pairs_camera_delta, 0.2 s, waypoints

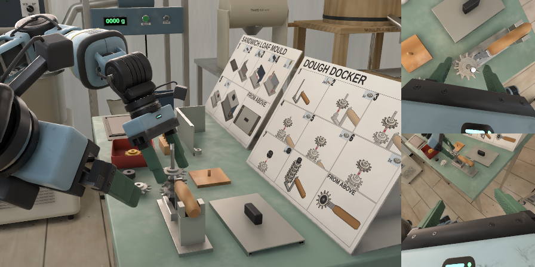R -127 53 455, 26 38 89, 93 16 -34, 110. L -58 71 856, 40 91 8, -48 28 -83, 69. Camera 434, -1 -94 -33

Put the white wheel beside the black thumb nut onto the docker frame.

L: position x=+0 y=-9 z=-3
